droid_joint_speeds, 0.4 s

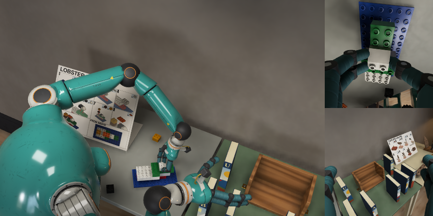R joints 27 74 44 135 -113 83 -52, 428 -381 535, 97 7 -21, 6 -100 -4, 126, tips 0 -75 146, 12 74 147, -12 74 147. L joints 111 27 -114 77 -59 69 -45, 454 58 83, -22 15 -96, -26 -96 -10, 27, tips 0 22 144, 12 -21 147, -12 -23 146. Torso joints 468. Base. Camera -76 -911 1439, 34 65 -68, 91 -41 6

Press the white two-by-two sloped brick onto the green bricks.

[0.00, 0.00, -0.01, 0.00, -0.01, -0.01, 0.00, 0.00, 0.000, 0.000, 0.000, 0.000, 0.000, 0.000, 0.000, 0.000, 0.000, -0.01, -0.01, 0.00, -0.02, 0.00, 0.01, -0.01, 0.71, 0.000, 0.028, 0.006, 0.000, -0.025, 0.003, 0.000, -0.024, 0.003, 0.001, 0.000, 0.000, 0.000]
